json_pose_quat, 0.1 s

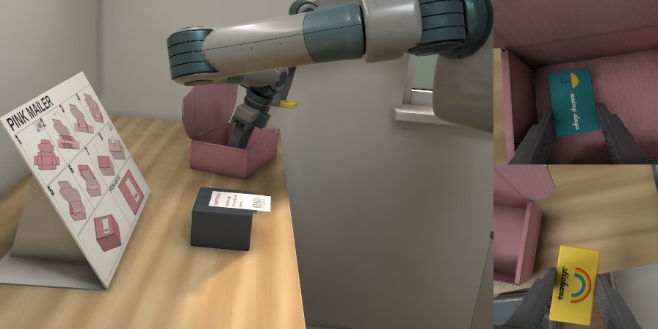R 694 11 143, 12 13 -98, 51 -86 -5, 54. L 587 262 23, 29 17 -94, 50 -87 0, 57. Base. Camera -511 1123 475, 73 -61 -31, -62 -78 8
{"right": {"position": [0.694, 0.011, 0.143], "rotation": [0.046, -0.961, -0.262, -0.077], "gripper": 0.054}, "left": {"position": [0.587, 0.262, 0.023], "rotation": [0.044, -0.952, -0.252, -0.167], "gripper": 0.057}, "base": [0.000, 0.000, 0.000]}

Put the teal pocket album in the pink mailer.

{"right": {"gripper": 0.044}, "left": {"position": [0.587, 0.262, 0.021], "rotation": [0.044, -0.952, -0.253, -0.166], "gripper": 0.068}}
